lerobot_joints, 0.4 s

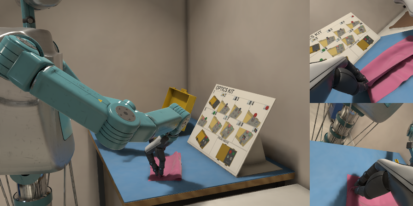R joints 56 17 -68 71 83 -80 -89, 433 -49 25, 13 -4 -99, -67 74 -12, 0, tips 13 40 124, 22 49 125, 5 46 124. L joints 28 43 -55 107 12 -46 55, 477 154 27, 17 -19 -97, -96 20 -21, 0, tips 14 -41 125, 22 -48 125, 6 -47 126. Torso joints 381. Base. Camera 249 -1112 480, 16 97 -19, 98 -17 -3
{"right_j1.pos": 56.2, "right_j2.pos": 16.6, "right_j3.pos": -67.6, "right_j4.pos": 71.3, "right_j5.pos": 82.8, "right_j6.pos": -80.3, "right_j7.pos": -88.7, "right_grip.pos": 0, "right_thumb_x.pos": 13.0, "right_thumb_y.pos": 39.8, "right_thumb_z.pos": 124.5, "right_index_x.pos": 21.5, "right_index_y.pos": 48.9, "right_index_z.pos": 125.2, "right_middle_x.pos": 4.9, "right_middle_y.pos": 46.5, "right_middle_z.pos": 124.0, "left_j1.pos": 28.1, "left_j2.pos": 42.8, "left_j3.pos": -54.5, "left_j4.pos": 107.2, "left_j5.pos": 12.0, "left_j6.pos": -45.5, "left_j7.pos": 55.1, "left_grip.pos": 0, "left_thumb_x.pos": 14.1, "left_thumb_y.pos": -40.9, "left_thumb_z.pos": 124.6, "left_index_x.pos": 21.8, "left_index_y.pos": -47.8, "left_index_z.pos": 124.9, "left_middle_x.pos": 6.5, "left_middle_y.pos": -47.0, "left_middle_z.pos": 125.5, "t1.pos": 380.6, "forward.pos": 0.0, "left.pos": 0.0, "turn_left.pos": 0.0}

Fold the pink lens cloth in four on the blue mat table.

{"right_j1.pos": 55.3, "right_j2.pos": 16.5, "right_j3.pos": -67.8, "right_j4.pos": 71.4, "right_j5.pos": 82.5, "right_j6.pos": -79.7, "right_j7.pos": -88.7, "right_grip.pos": 7, "right_thumb_x.pos": 15.0, "right_thumb_y.pos": 30.0, "right_thumb_z.pos": 124.4, "right_index_x.pos": 20.7, "right_index_y.pos": 63.0, "right_index_z.pos": 126.3, "right_middle_x.pos": 3.9, "right_middle_y.pos": 60.7, "right_middle_z.pos": 125.0, "left_j1.pos": 26.7, "left_j2.pos": 42.7, "left_j3.pos": -54.5, "left_j4.pos": 106.7, "left_j5.pos": 10.6, "left_j6.pos": -44.5, "left_j7.pos": 55.5, "left_grip.pos": 6, "left_thumb_x.pos": 15.1, "left_thumb_y.pos": -30.0, "left_thumb_z.pos": 124.5, "left_index_x.pos": 22.0, "left_index_y.pos": -63.9, "left_index_z.pos": 126.9, "left_middle_x.pos": 4.9, "left_middle_y.pos": -61.0, "left_middle_z.pos": 126.3, "t1.pos": 380.6, "forward.pos": -0.1, "left.pos": 0.2, "turn_left.pos": 0.0}
